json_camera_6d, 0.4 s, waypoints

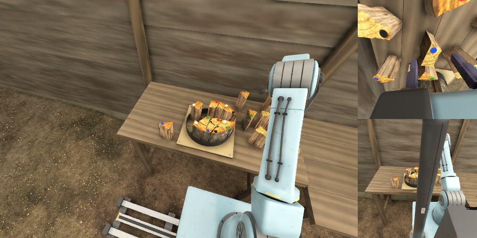R 489 -77 787, 0 62 79, 14 78 -61, 63. Base. Camera 733, 0 -62 -79
{"arm": {"position": [0.489, -0.077, 0.787], "rotation": [0.990, -0.112, 0.085, 0.140, 0.778, -0.612], "gripper": 0.063}, "base": [0.000, 0.000, 0.000]}

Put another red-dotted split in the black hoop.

{"arm": {"position": [0.488, -0.077, 0.789], "rotation": [0.990, -0.113, 0.085, 0.141, 0.777, -0.613], "gripper": 0.062}, "base": [-0.001, -0.077, 0.000]}
